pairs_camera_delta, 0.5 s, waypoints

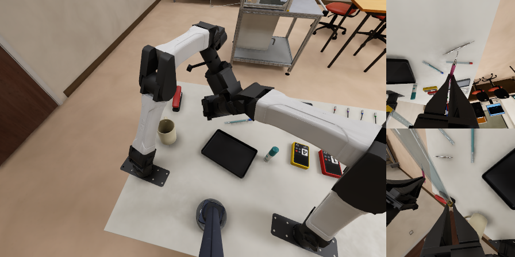R 108 -91 628, -24 -9 97, 15 98 13, 10. L 109 -206 752, 49 55 67, 52 -81 28, 5. Camera 635, 0 -58 -81

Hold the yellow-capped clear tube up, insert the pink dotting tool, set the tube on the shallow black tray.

R: position x=-17 y=+33 z=-20 rotation rx=+0.1 ry=+2.9 rz=-10.2 grip=-10 | L: position x=+31 y=+33 z=-132 rotation rx=-13.9 ry=+5.5 rz=-15.7 grip=-5
